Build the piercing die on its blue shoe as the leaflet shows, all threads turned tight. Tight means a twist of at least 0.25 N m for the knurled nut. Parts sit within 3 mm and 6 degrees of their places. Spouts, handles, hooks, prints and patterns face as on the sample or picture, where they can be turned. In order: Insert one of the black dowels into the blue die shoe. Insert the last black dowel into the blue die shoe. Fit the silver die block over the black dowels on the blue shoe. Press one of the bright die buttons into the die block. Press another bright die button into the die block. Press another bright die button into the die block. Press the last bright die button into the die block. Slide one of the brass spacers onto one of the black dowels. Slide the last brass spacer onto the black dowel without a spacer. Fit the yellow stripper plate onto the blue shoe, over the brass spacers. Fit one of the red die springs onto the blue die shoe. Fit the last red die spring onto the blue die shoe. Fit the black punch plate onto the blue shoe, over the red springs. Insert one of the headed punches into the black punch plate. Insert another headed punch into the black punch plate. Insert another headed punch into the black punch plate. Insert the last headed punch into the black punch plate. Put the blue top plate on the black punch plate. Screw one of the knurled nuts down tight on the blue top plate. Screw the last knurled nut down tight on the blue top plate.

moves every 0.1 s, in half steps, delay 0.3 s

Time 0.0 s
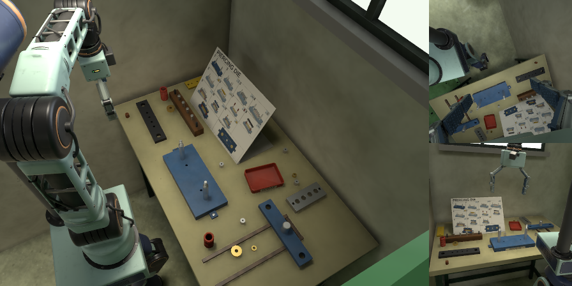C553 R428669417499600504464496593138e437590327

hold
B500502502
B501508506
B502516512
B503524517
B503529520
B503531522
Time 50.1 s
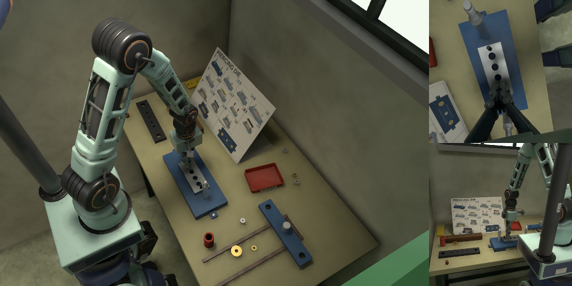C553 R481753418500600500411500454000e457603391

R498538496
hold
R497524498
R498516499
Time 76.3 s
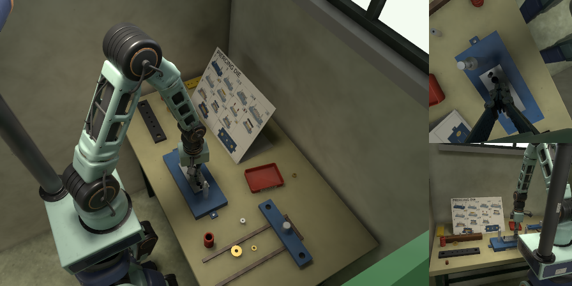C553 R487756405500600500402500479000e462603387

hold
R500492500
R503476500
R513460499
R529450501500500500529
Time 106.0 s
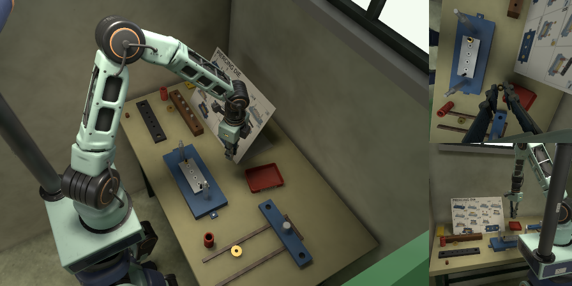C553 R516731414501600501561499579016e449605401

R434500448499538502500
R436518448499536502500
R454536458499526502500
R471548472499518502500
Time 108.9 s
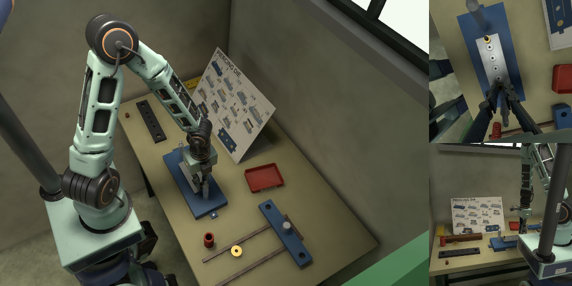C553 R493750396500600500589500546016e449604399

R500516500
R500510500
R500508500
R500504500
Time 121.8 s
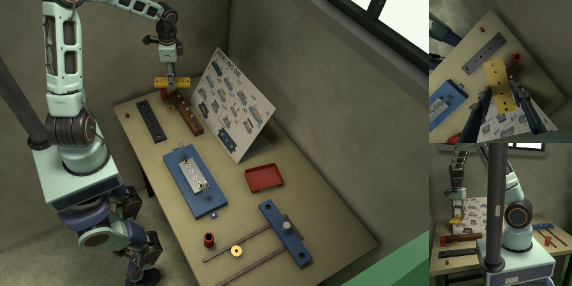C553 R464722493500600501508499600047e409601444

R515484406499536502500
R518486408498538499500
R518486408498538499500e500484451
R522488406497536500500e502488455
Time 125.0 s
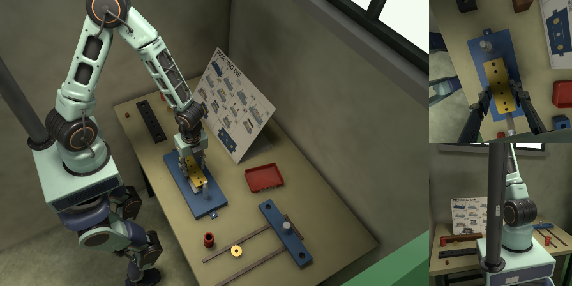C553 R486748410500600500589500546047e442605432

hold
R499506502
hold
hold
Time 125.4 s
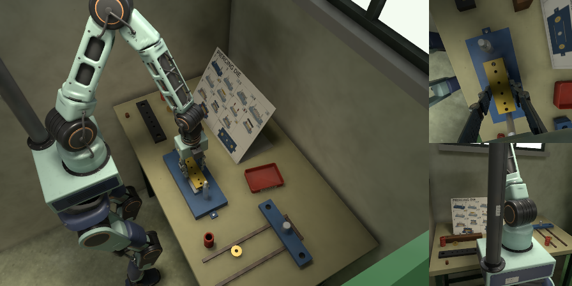C553 R486749410500600500589500546047e443605432

R499506502
R499510502
R499512502
hold
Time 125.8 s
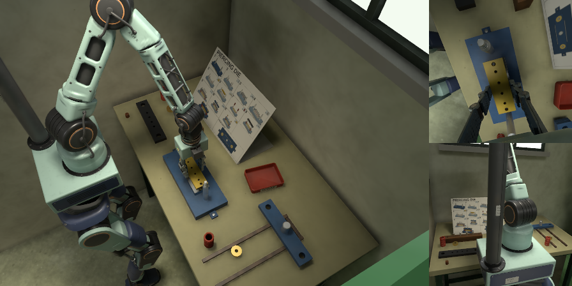C553 R486750410500600499589500546047e444606433

hold
R499504502
hold
hold
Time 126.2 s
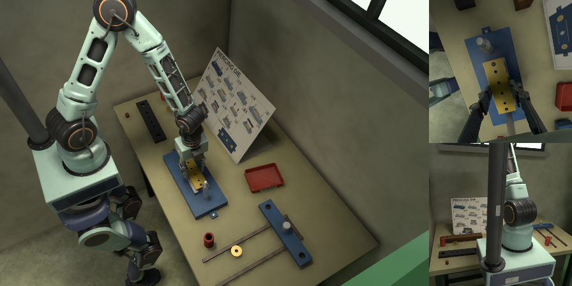C553 R486751410499600501589500546047e445606432

R499500502
R499502502498500499510
R499500502498500499508
hold
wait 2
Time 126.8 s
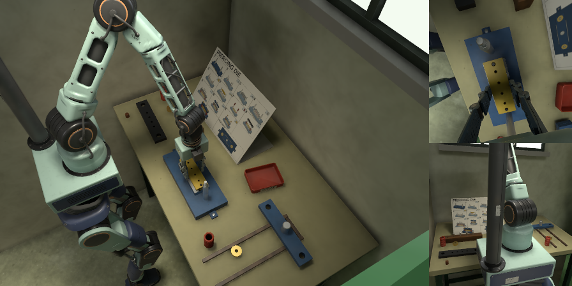C553 R486751410499600501589500546052e445606432

R495498507
R491496516
R485492528
R481490538
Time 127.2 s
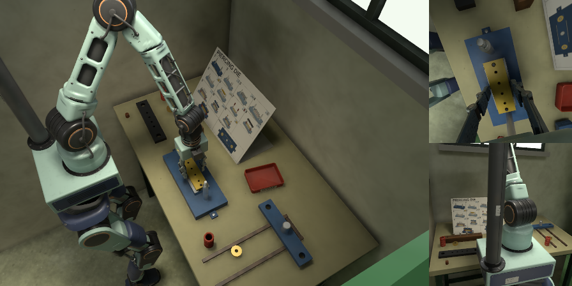C553 R485751411500600500589500546055e444606432

R480490539
R481490538
R484492530e473496518
R488494521e481498516
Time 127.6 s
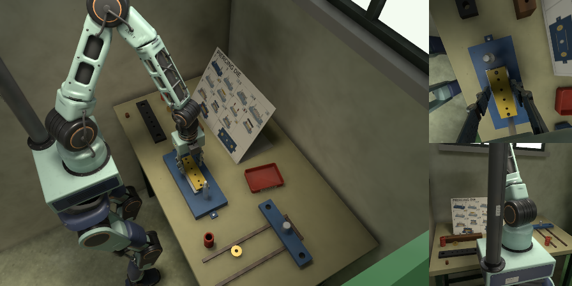C553 R482749417500600500589500546055e438604435

R494498513e490498508
R498500506e496500502
Re498500499
hold
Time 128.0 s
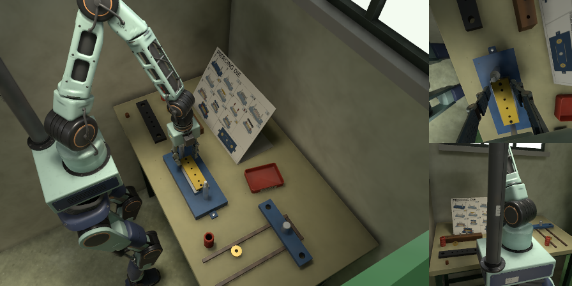C553 R479748423500600500589500546055e434603438

hold
R500500500500500500462
hold
hold
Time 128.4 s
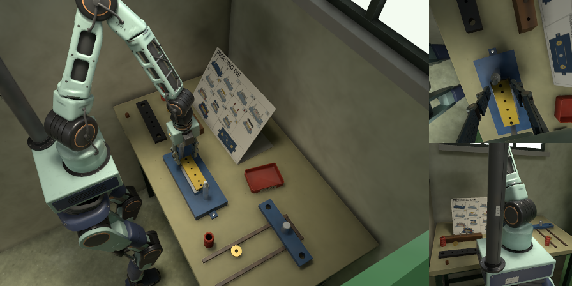C553 R479748424500600500589500546055e434603437

hold
hold
hold
hold
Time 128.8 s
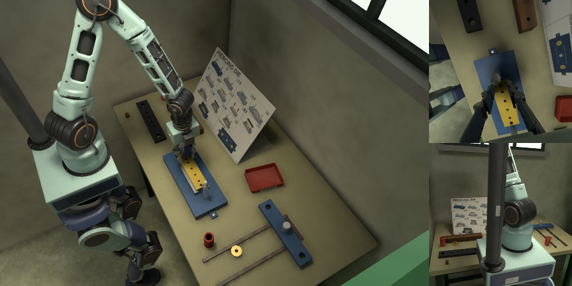C553 R479748424500600500589500546020e434603437

R500506500
R499514502
R498520499
R498522499
R498524499
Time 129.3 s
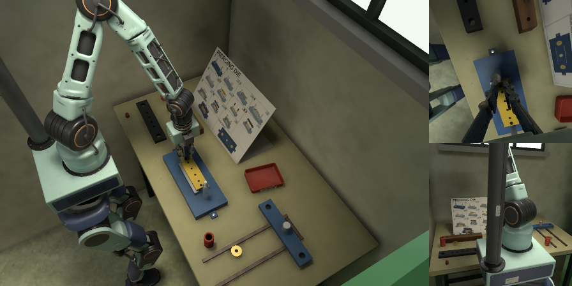C553 R478749424500600500589500546017e435604438

R497528500
R497532500
hold
R498524499
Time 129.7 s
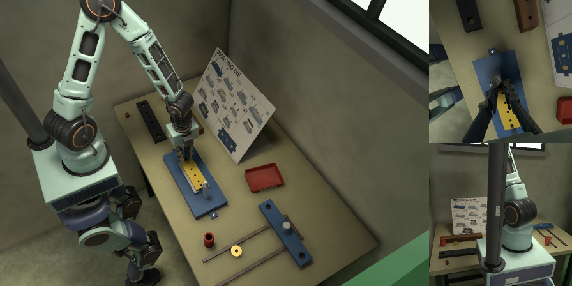C553 R478750424501600500589499546017e436604438

R500514500
R500508500
R500504500
hold
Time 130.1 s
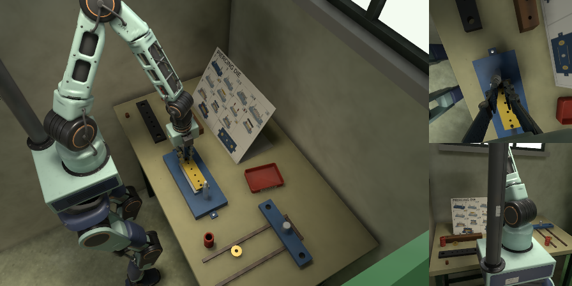C553 R478750424500600500589500546017e436605438

hold
R500490500
R500474500
R500452500
R500434500500500500529
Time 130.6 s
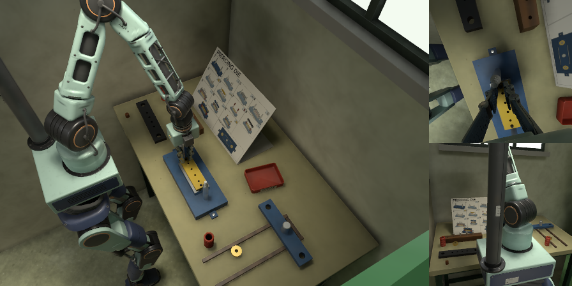C553 R478750424500600500589500546017e435604438

R500416507500498500500
R496404517498494499500
R490404532497488500500
R484414550499482502500
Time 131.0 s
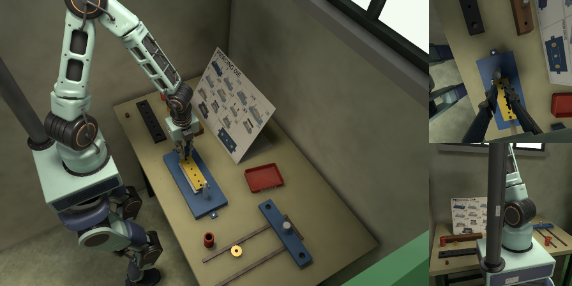C553 R478738424500600500589500546025e423597431

R480438569499472502500e465482441
R476462583499466502500e482494480
R472488595499464502500e488502521
R472506595500464500500e490508549
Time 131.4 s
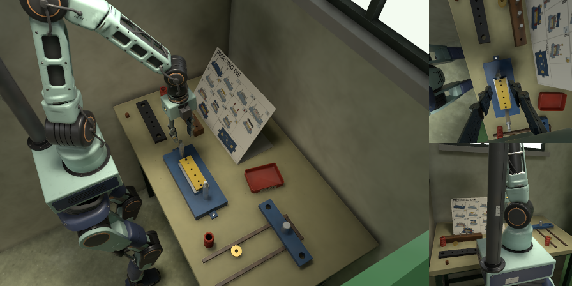C553 R476719433500600500583500556046e410591415

R472520592502464501500e491512562
R470526594502464501500e492518567
R473530594502464501500
R473530594502464501500
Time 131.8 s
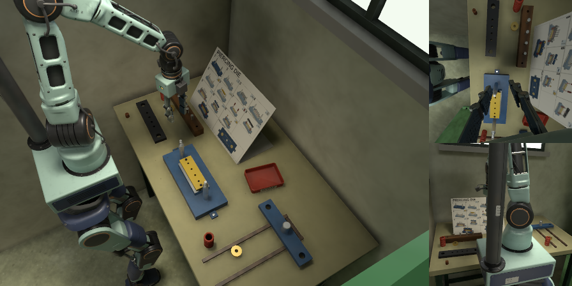C553 R470717453500600499565501576046e408593424

R473530594503464500500
R473530594503464500500
R473530594502462501500
R473530594502462501500
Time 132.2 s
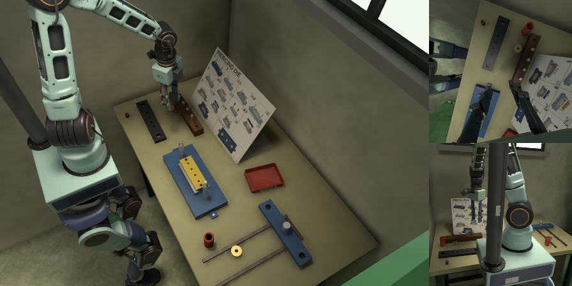C553 R464723473500600499542501591046e406598439

R473530594503464500500
R473532594503464500500
R474536589502464501500e498540555
R475540588502466501500
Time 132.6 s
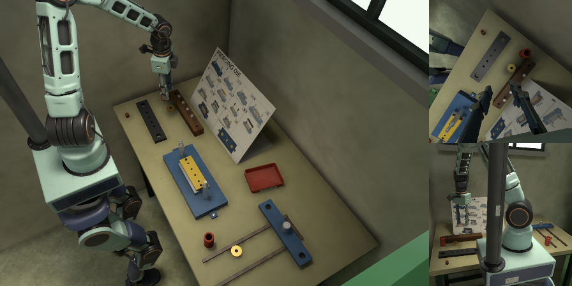C553 R458730494500600499514501599046e406605452

R480538574503472500500
R485536556503480500500
R491532533503488500500
R495528518503492500500
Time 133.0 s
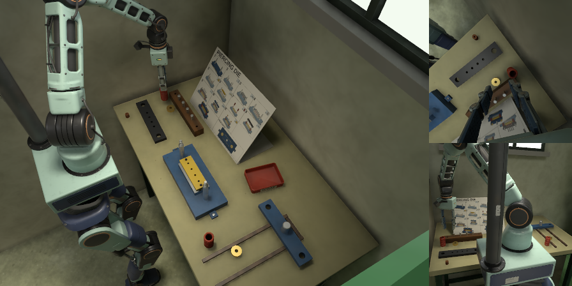C553 R451738513500600498487501599046e406615464

R498520506
R500512500
R503508500
hold
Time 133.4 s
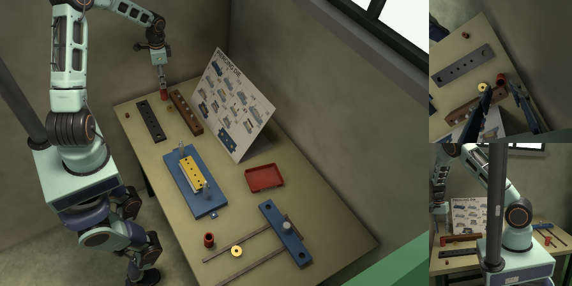C553 R450745520500600499478501598046e407619468

R500502500
hold
hold
hold
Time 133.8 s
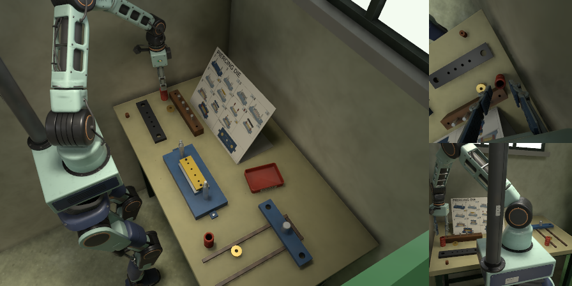C553 R450747520500600500479500598046e407620468

R500512500
R500526500
R501532498
R500532497
R498526499
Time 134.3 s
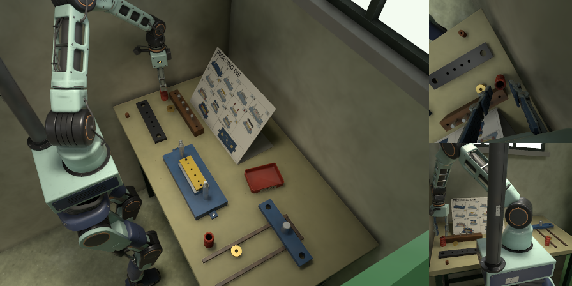C553 R450749520500600500479500598046e408621470

R500518500
R500510500
R500504500
R500502500
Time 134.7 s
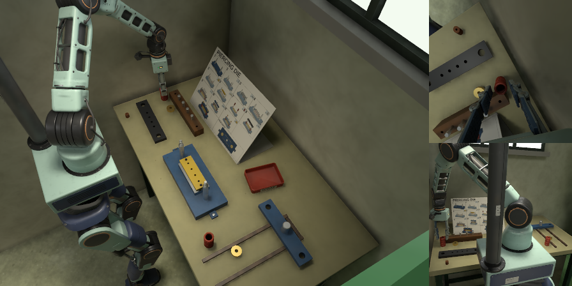C553 R450755520500600500479500598046e409624472

R500502500499500502460
R500500500499500502460
R500500500500500500460
R500500500500500500460
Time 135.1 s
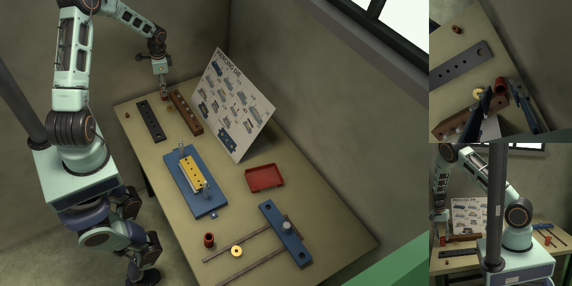C553 R450756520500600500479500598046e409624472

R500500500500500500500
hold
hold
hold
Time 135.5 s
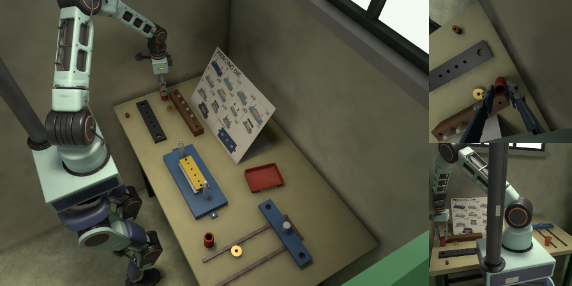C553 R450756520500600499479501598033e409624472

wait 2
R500486497
R500472493
R498458474500496500500
R498452454500492500500
R501446432500490500500
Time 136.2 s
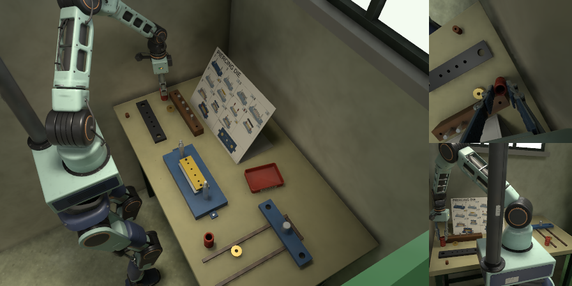C553 R450754519500600500479500598033e409622471

R504444415500486500500e493440434
R505446403499484502500
R506450401497484500500
R513454402497484500500
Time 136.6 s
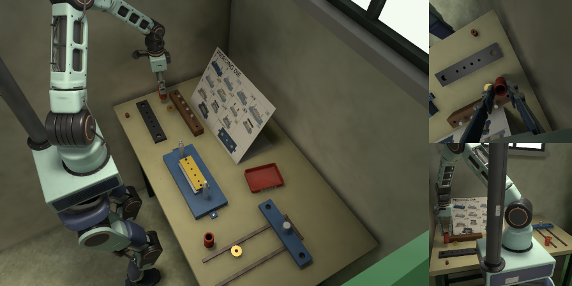C553 R450743508500600500473500596033e408610458

R516456404497484500500
R522456403497484500500
R525456402497484500500
R528458405497484500500
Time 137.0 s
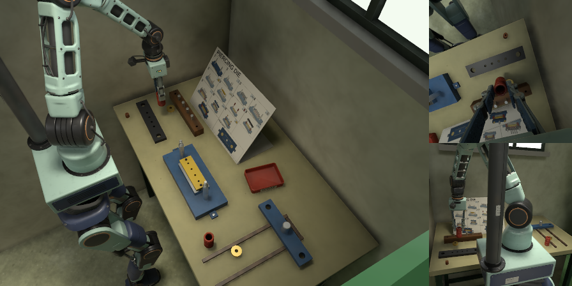C553 R452733486500600501461499592033e409598440

R534456404498484499500
R538458404498484499500
R541458404497484500500
R546462407497484500500
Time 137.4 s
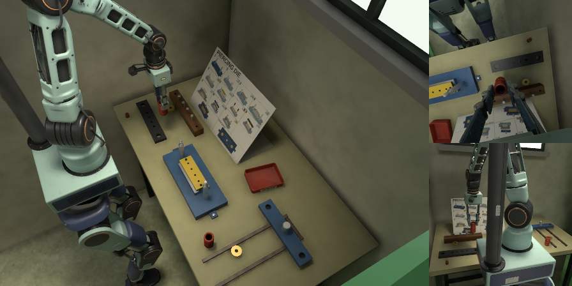C553 R457723465499600500449499586033e410592420

R548466411497484500500
R545476422498486499500
R538488439498490499500
R527502458498492499500
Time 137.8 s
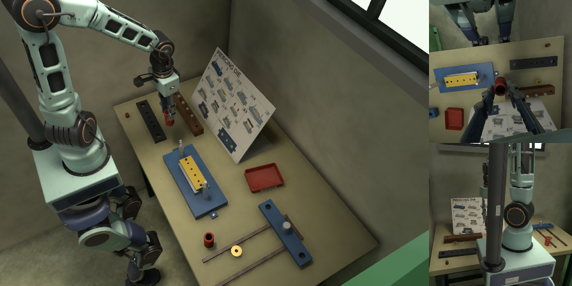C553 R466714444499600500439499579033e410590405

R517512475
R508514489
R504512498498500499500
R502508501
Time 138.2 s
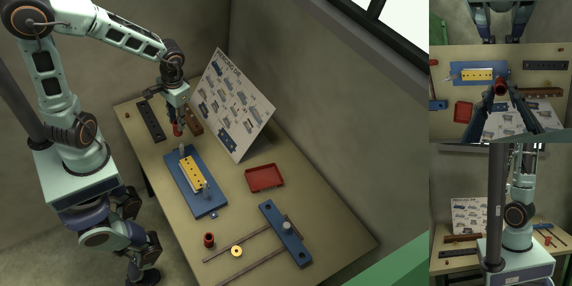C553 R473713433499600501433499574033e410590404

R500504500
hold
hold
hold
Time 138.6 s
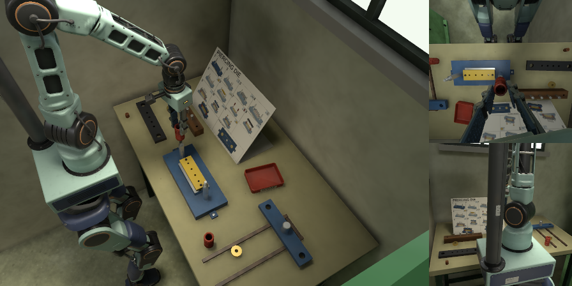C553 R474716432499600500433500574033e411590406

R500508500
R500520500
R500532500
R501540498
R500550500e522512562
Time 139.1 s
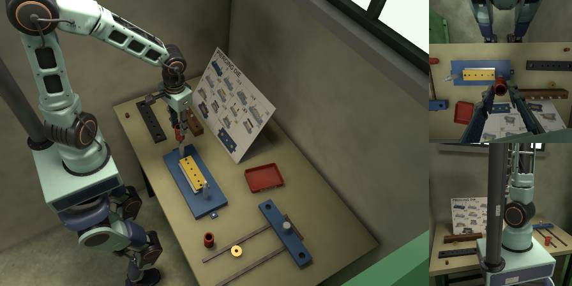C553 R474717432499600500433500574033e412590409

R500560500e529518570
R500564500
R500562500500500500500
R500556500
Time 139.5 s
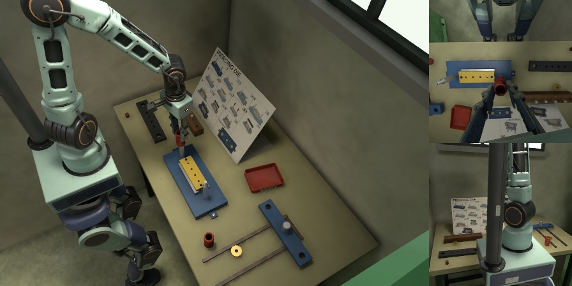C553 R474727432499600500433500574033e417593422

R500552500
R500542500
R500530500
R500522500
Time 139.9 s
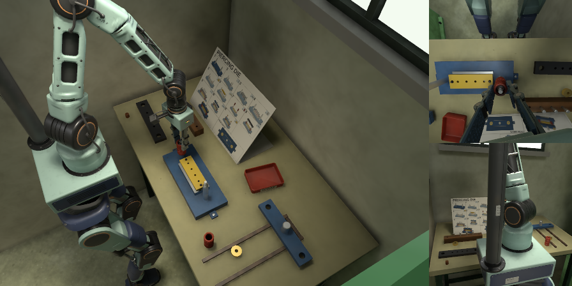C553 R474741432499600499433500574033e427598432

R500516500
R500508500
R498504499
hold
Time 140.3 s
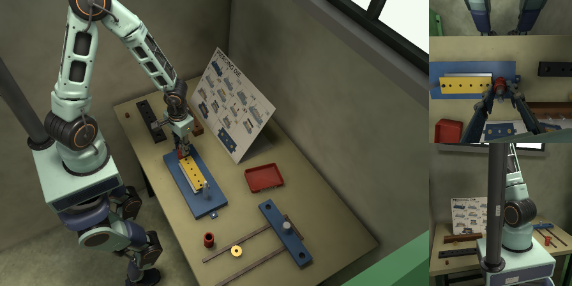C553 R474747432499600499433500574033e432601434

hold
R500502500500500500510
hold
hold
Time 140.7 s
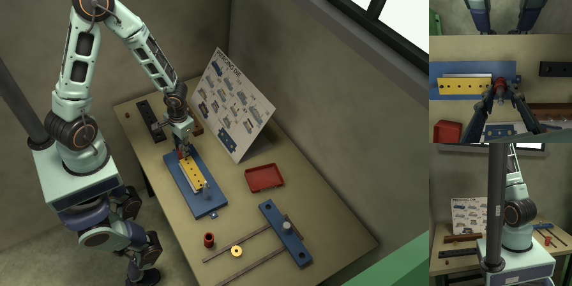C553 R474748431499600499433500574033e432601434

hold
hold
hold
R500488500
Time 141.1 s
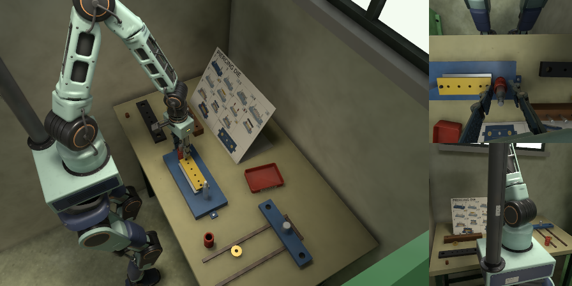C553 R474748431499600499433500574043e432601434

R500472500
R498452499
R500434497500500500503
R504416488
R508404474
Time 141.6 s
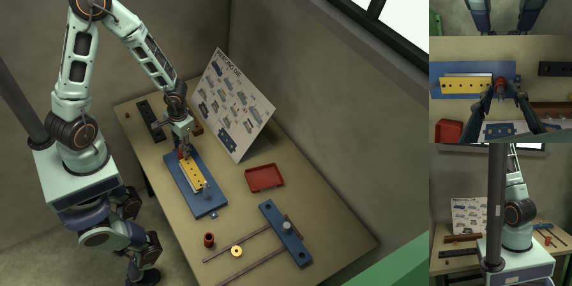C553 R474744431500600500433500574043e427598431

R516410453
R521426432
R527454414
R528484405
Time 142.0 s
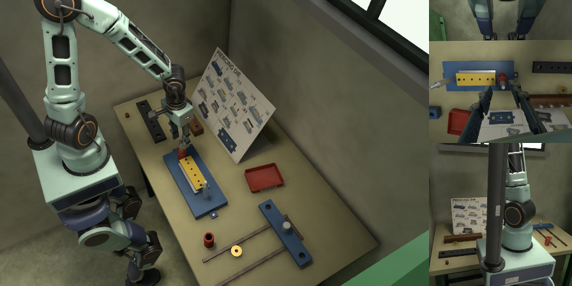C553 R475725428500600500433500574046e415591414

R531506400
R530522401e549512549
R530532401
R529534403
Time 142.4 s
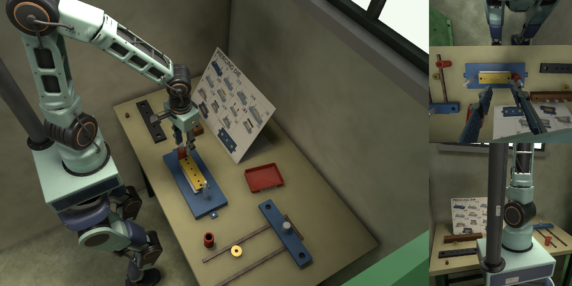C553 R481717409499600501433499574046e416591409

R529536403
R530538401498498499500
R529540403
R528540405
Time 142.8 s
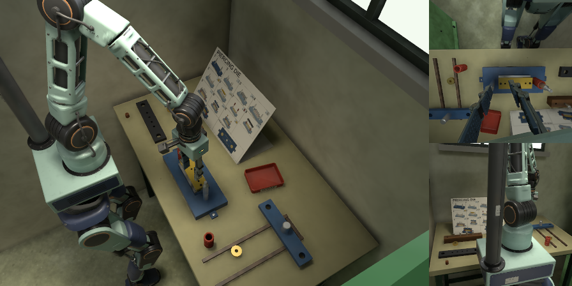C553 R488724387499600501433499574046e433596416

R527540409
R526544411e574544461
R523542426
R518538444
